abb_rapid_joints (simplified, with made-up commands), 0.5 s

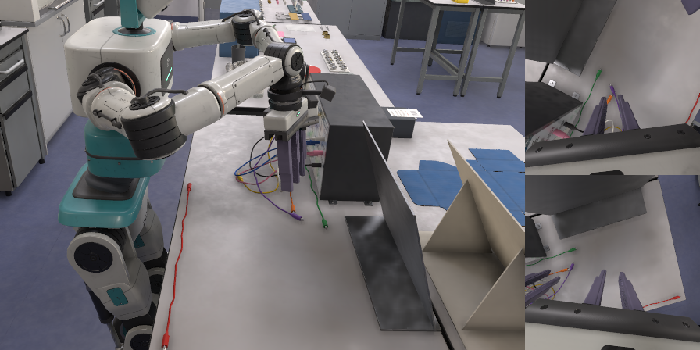R joints 114 63 -96 110 -82 98 -109, 441 -320 1072, 13 -6 -99, -42 -91 0, 30. L joints 103 -4 -100 73 101 -73 21, 476 -127 989, 11 -16 -98, -82 -58 0, 26. Torso joints 383. Base. Camera 323 -1235 1593, 6 87 -48, 100 -3 5
T_ROB_R: MoveAbsJ [113.7,63.3,-96.2,109.9,-82.4,97.8,-108.9], v10, fine, tool0;
T_ROB_R: g_MoveTo 29.8;
T_ROB_L: MoveAbsJ [102.6,-4.4,-99.9,72.6,101.3,-73.0,21.2], v10, fine, tool0;
T_ROB_L: g_MoveTo 26.4;
Set_torso [382.5];
Set_base [0.0,0.0,0.0];

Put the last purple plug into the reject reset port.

T_ROB_R: MoveAbsJ [113.7,63.3,-96.2,110.0,-82.5,97.7,-108.8], v10, fine, tool0;
T_ROB_L: MoveAbsJ [98.4,-4.5,-103.4,72.4,98.8,-67.9,16.9], v100, fine, tool0;
Set_base [-0.1,-0.1,0.0];
